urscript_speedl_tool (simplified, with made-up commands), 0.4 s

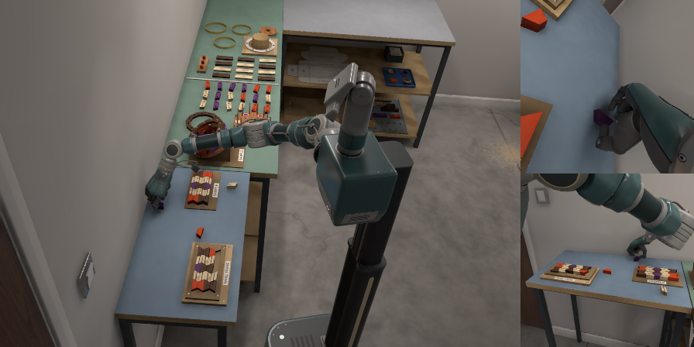R -308 1413 1373, -18 98 4, -32 -2 -95, 16, tips 17 25 107, 17 69 108, 6 43 74, -10 40 66, -21 39 59. Base. Camera 1433, 4 67 74, 100 -5 0

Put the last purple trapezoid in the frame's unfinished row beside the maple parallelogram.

speedl(in_tool([0.002, 0.001, 0.018, 0.00, 0.00, 0.00]), a=5)
rq_move(230)
set_thumb([0.001, 0.003, 0.000])
set_index([0.001, -0.008, 0.000])
set_middle([0.000, 0.000, 0.000])
set_ring([0.000, 0.000, 0.000])
set_little([0.000, 0.000, 0.000])
set_base([0.000, 0.000, 0.000])
